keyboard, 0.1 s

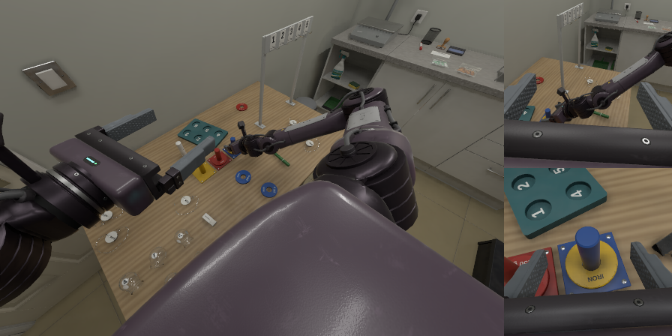R -84 620 563, -46 62 64, 82 0 58, 90. L -117 182 190, 47 18 86, 88 3 -48, 110. Camera 1492, 0 83 56, 100 0 0

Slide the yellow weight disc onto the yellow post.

R> a2 f6 w3
